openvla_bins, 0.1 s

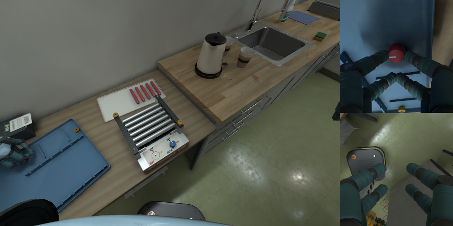R 408 24 326, 0 58 81, 99 10 -8, 28, tips 18 -22 131, 19 22 131, -19 22 131, -19 -22 131. L -578 170 598, 17 48 86, -55 -68 49, 18, tips 18 17 130, 19 -17 131, -19 -6 127, -19 5 127. Base. Camera 1346, 0 -59 -81

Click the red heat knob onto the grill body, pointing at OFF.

128 128 128 128 128 128 65 128 128 128 128 128 128 128 128 128 128 128 128 128 128 128 128 128 128 6 128 119 122 128 138 117 128 138 118 128 119 118 128 128 128
